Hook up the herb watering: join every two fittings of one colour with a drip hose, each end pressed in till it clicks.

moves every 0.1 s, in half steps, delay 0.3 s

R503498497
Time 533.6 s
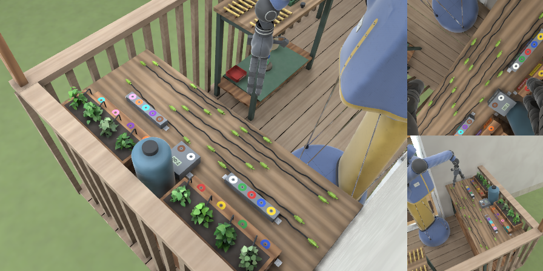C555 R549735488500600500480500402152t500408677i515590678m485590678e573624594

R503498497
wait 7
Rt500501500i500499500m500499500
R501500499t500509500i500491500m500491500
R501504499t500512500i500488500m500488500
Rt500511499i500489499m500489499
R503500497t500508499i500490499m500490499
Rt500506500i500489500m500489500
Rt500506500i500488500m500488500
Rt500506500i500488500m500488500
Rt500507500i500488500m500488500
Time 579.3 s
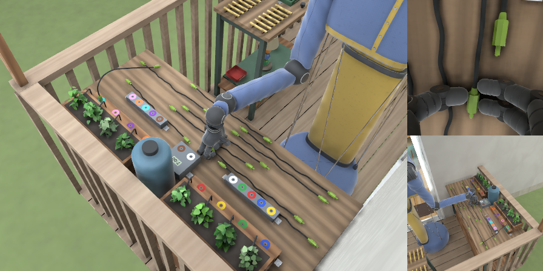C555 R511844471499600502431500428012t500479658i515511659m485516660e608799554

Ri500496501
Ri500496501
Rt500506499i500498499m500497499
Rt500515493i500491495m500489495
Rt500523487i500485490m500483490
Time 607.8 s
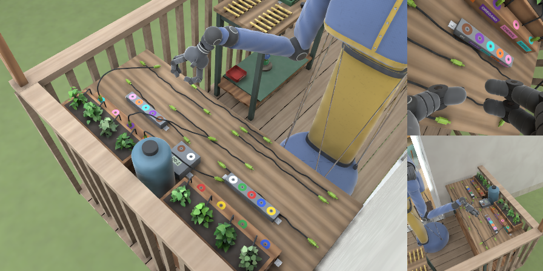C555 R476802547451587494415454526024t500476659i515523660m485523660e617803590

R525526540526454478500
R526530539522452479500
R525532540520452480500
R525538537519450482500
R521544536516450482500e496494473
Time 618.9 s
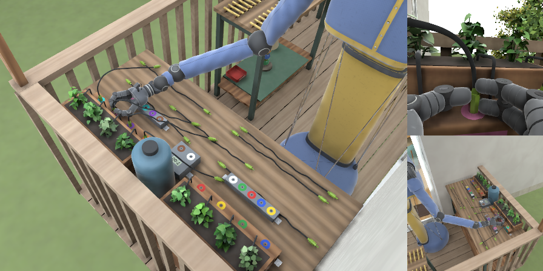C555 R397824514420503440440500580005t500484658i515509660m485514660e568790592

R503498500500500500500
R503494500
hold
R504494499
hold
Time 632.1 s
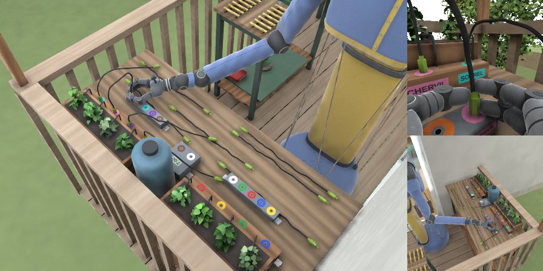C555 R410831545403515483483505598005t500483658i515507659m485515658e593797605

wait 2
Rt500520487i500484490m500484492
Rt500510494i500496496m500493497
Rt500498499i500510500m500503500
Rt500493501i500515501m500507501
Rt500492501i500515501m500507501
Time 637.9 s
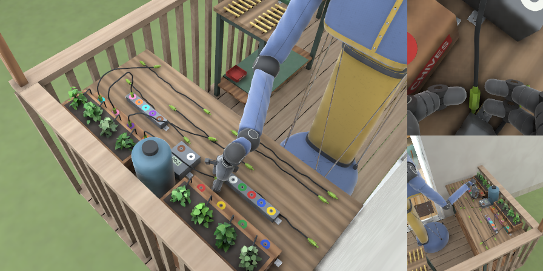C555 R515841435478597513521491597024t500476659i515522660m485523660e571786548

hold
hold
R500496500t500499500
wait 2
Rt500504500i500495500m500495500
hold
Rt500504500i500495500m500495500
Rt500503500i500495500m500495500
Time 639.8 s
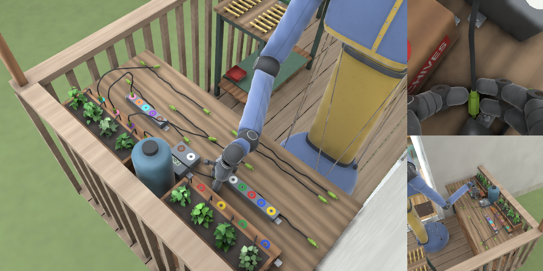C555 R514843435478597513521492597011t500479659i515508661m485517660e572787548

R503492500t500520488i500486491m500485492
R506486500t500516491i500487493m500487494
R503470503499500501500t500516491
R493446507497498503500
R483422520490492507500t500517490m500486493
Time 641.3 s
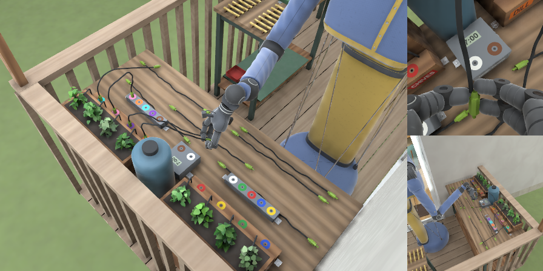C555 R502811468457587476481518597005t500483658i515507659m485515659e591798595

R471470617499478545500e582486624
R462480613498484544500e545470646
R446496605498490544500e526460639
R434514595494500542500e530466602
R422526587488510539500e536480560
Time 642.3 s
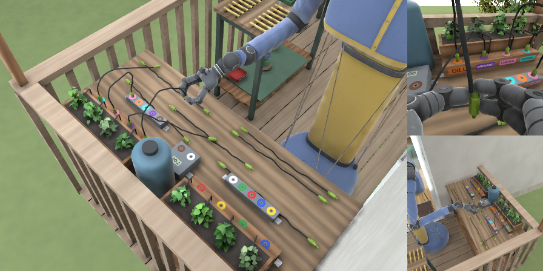C555 R474808522417539460458502591005t500483658i515507659m485515659e622792638

R402536557494516523500e461514454
R395532535497516514500e440514444
R388524511498514507500
R391520491500510500500
R403516483
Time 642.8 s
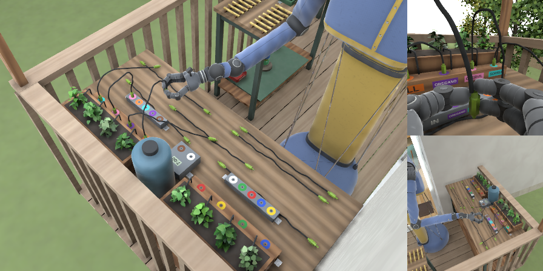C555 R451817538406515470470502595005t500483658i515507659m485515659e619794632

R422510483500504500500
R451504489
R476502493e468496484
R492498497t500522486i500482489m500481490e480496497
R500496500t500519489i500485492m500484492e492500497
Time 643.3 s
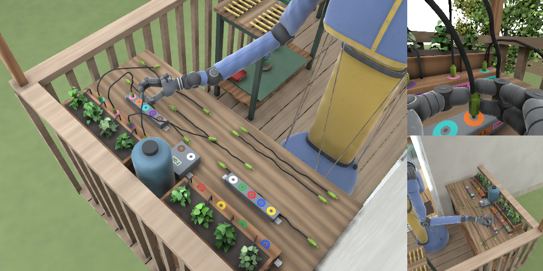C555 R422823537403511477477502597005t500483658i515507659m485515659e597796615

Rt500516490i500487492m500486493
Ri500486492
hold
R503498500500500497500
R504504501502500493500
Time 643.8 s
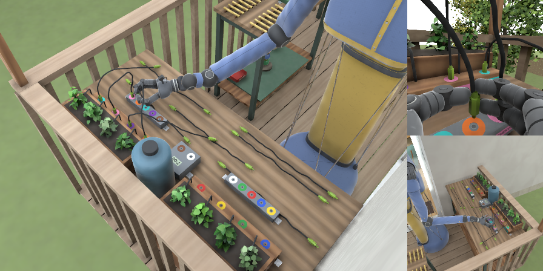C555 R420823536403511477478502597005t500483658i515507659m485515660e595796615

R504508501503500489500
R504510501502500487500
R503510500500500489500
R500506500
R496502499
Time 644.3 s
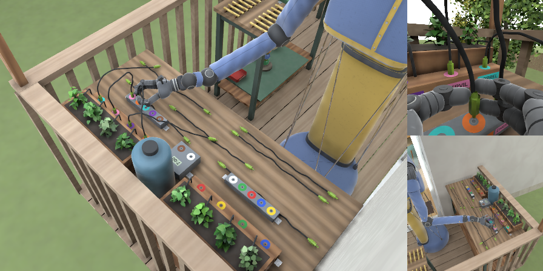C555 R420826537404519478478502597005t500483658i515507659m485515660e595796615

R496502499
R499504499
R503504500
R504504501t500519489i500484491m500484492
R503504500t500521487i500483490m500482491
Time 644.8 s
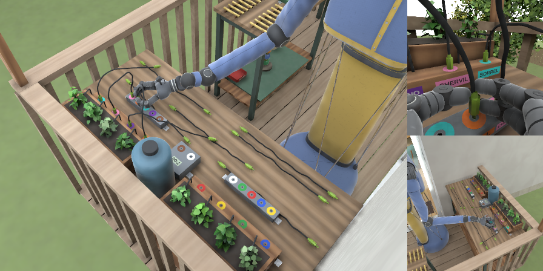C555 R419828536405521478478503597005t500483658i515507659m485515659e594796615

Rt500523485i500481488m500480489
hold
hold
hold
R503504500
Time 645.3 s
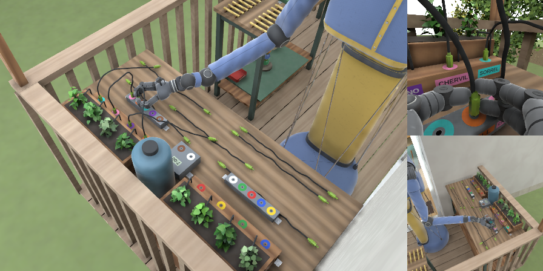C555 R419830536405521478478503597005t500484658i515507659m485515659e594796614

R503510500
R503516500
R503522500
R503526500
R503524500
hold
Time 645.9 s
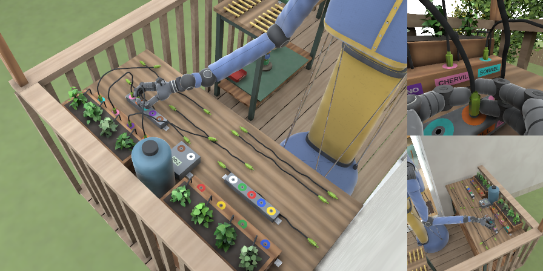C555 R419831536405521478478503597005t500484658i515506659m485515659e594796613

hold
R504514501
R504504501e499500504
R503498500e499498504
R503494500
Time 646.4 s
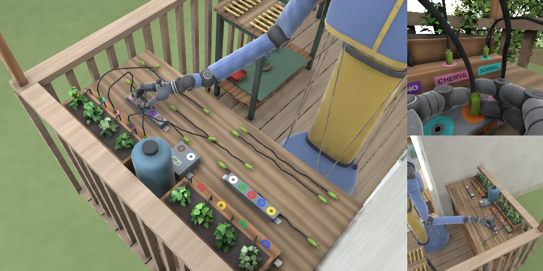C555 R419831536405521478478503597005t500484657i515506659m485515659e594796613

hold
hold
Rt500520487i500485490m500483491
Rt500509494i500497496m500492496
Rt500497500i500511500m500503500
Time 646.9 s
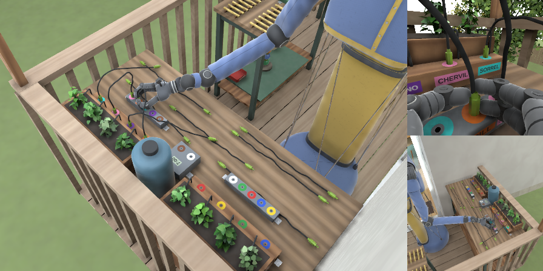C555 R419831536405522478478503597004t500484657i515506659m485515659e594796614

Rt500492502i500516501m500507501
Rt500492502i500516501m500508501
Rt500494501i500509501m500507501
Rt500498500i500503500
Rm500503501
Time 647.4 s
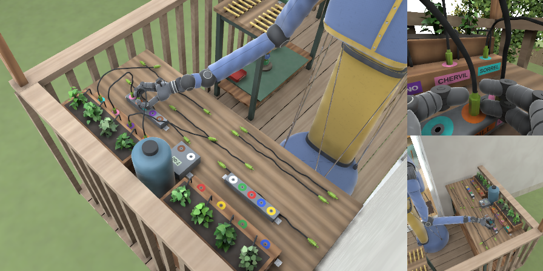C555 R419831536405521478478503597021t500477659i515520660m485521660e594796614

R508492500t500501500i500499500
R517488503m500501501
R538484508500504500500m500499500
R562478512503510500500m500498500
R583474517506516492500m500497499e564514500
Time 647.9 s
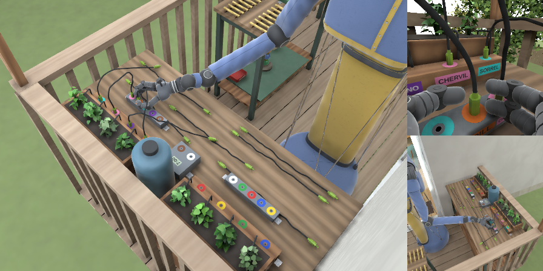C555 R420831537405521478478503597026t500475659i515523660m485525661e594796614

R594468520509520477500e565512495
R593468524512522463500e554512484
R582468529513522456500e531510475
R562472543512520452500e502506476
R536476563509516449500e469498485
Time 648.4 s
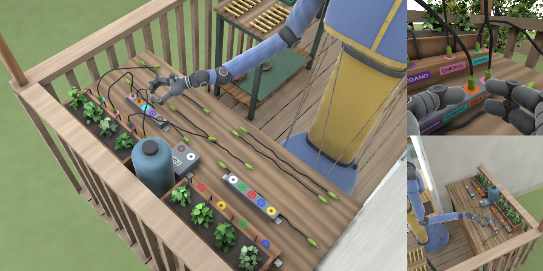C555 R439825541406533490489500599024t500476659i515522660m485523660e609798616

R509478581505512448500e452496488
R489476597501510446500e448500464
R479478604497506448500e452506419
R474478606494504450500e445506380
R479482604495496455500
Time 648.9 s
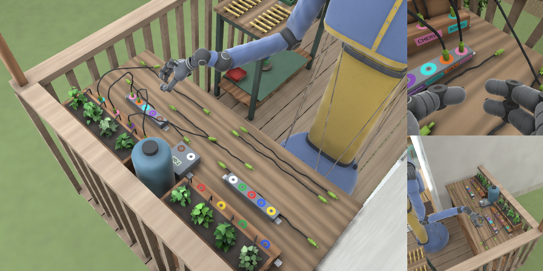C555 R449821561433574506501493600024t500476659i515522660m485523660e607799610

R479484602501478463500
R477486603506464475500
R480490597510456487500
R482496587513452493500
R483510566510450493500
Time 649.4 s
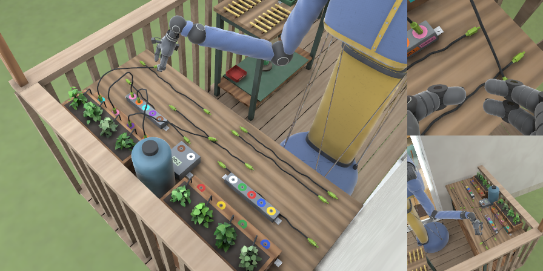C555 R444818588463593498485497599024t500476659i515522660m485522660e591798581

R482524548507452490500
R484542527504460487500
R486548514503470489500
R493538504502484493500
R499520501
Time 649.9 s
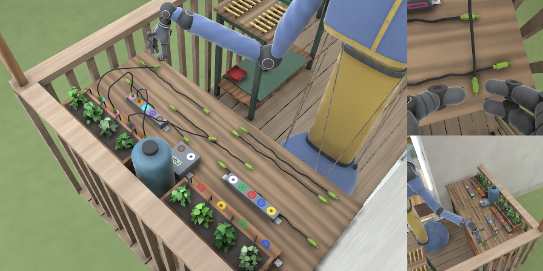C555 R439824603474596489444494583024t500476659i515522660m485522660e576793572

R503506500
hold
R501494499500500500500
hold
hold
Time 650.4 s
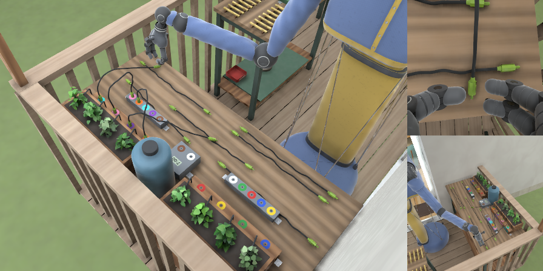C555 R438831604478597488438496578024t500476659i515522660m485522660e574792573

hold
R501508499499498499500
R499524496
R497536494497498497500
R499538493496498496500
R497528494497498497500
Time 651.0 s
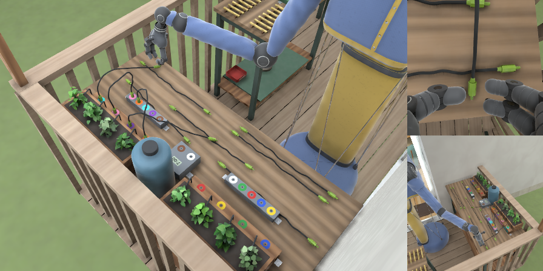C555 R437832604479597487437496578024t500476659i515522660m485522660e574792573

R499520496
R500514497
R500512497
R501508499
R501504499
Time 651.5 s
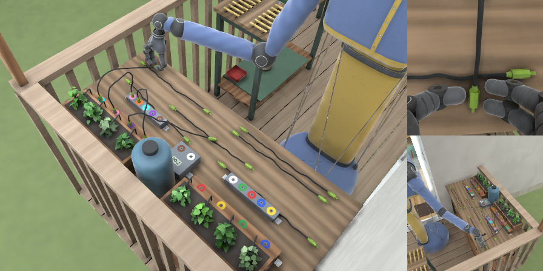C555 R436842602481597485436500577024t500476659i515522660m485522660e572791573

R501500499
hold
hold
Rt500505500i500495500m500496501
hold
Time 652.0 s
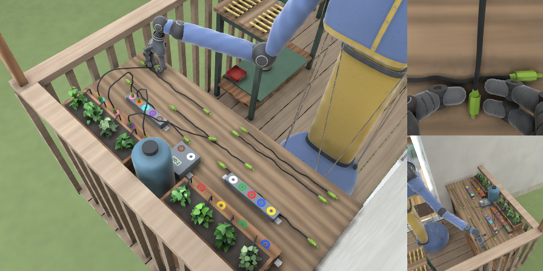C555 R435844601481597485436500577024t500476659i515522660m485522659e572791573

Ri500495500m500496501
Rt500503500i500495500m500495500
Rt500503500i500495500m500495500
Rt500503500i500495500m500499500
Rt500498500i500495500m500501501
Rt500498499i500494499
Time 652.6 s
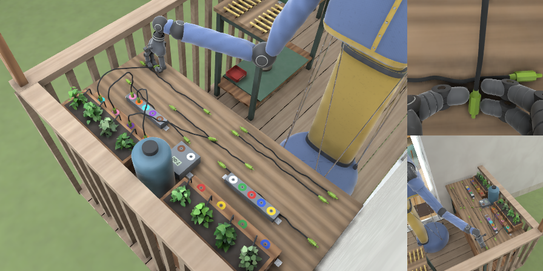C555 R435844601481597485436500577014t500481659i515517660m485518660e572791573

Ri500494499m500501500
Ri500494499
Ri500495500
Rt500502500i500500499
Rt500511495i500494496m500493498
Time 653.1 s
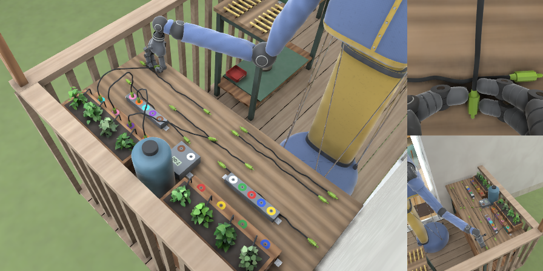C555 R435844601481597485436500577011t500479659i515509660m485516660e572791573

Rt500520489i500487491m500486494
Rt500525484i500481488m500481490
hold
R503490500
R503484500
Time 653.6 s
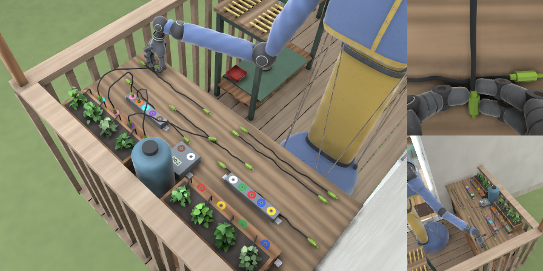C555 R435844601481597485436500577007t500482658i515508659m485515659e572791573

R501466496501500504500m500482490
R496444487504502513500i500481489
R496430479510506524500
R499424470514512540500
R506432455513516545500
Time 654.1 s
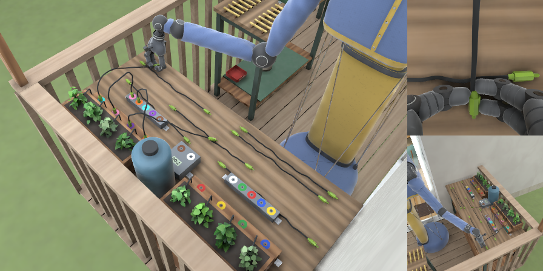C555 R435841601480597485436499577006t500483658i515507659m485515659e573791573

R515446441512522544500e610536547
R524462427509526544500e607530561
R535476410505528545500e601522561
R545488395499530548500e593516535
R550494393492530549500e591512482
